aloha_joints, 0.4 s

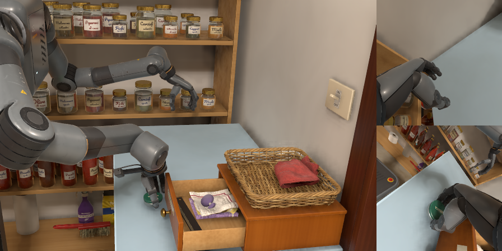R joints 22 66 -57 119 74 -39 -51, 432 -149 23, 19 0 -98, -2 100 0, 48, tips 16 16 123, 27 81 124, 6 79 124, -15 74 121. L joints 8 34 -8 105 21 -72 25, 587 343 126, 0 -1 -100, -99 -12 1, 62, tips 17 -7 123, 27 -86 124, 6 -86 125, -16 -86 121. Torso joints 690. Base. Camera 342 -1144 630, 17 92 -36, 99 -16 4
[0.147, 0.593, -0.144, 1.830, 0.372, -1.253, 0.445, 0.65, 0.017, -0.007, 0.123, 0.027, -0.086, 0.124, 0.006, -0.086, 0.125, -0.016, -0.086, 0.121, 0.381, 1.149, -0.995, 2.072, 1.286, -0.672, -0.886, 0.50, 0.016, 0.016, 0.123, 0.027, 0.081, 0.124, 0.006, 0.079, 0.124, -0.015, 0.074, 0.121, 0.690, 0.000, 0.000, 0.000]

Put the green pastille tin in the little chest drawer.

[0.147, 0.593, -0.144, 1.829, 0.372, -1.253, 0.445, 0.65, 0.017, -0.007, 0.123, 0.027, -0.086, 0.124, 0.006, -0.087, 0.125, -0.016, -0.087, 0.121, 0.387, 1.242, -0.940, 2.191, 1.318, -0.706, -0.826, 0.34, 0.018, 0.030, 0.122, 0.026, 0.071, 0.124, 0.006, 0.074, 0.123, -0.015, 0.075, 0.121, 0.690, 0.000, 0.000, 0.000]
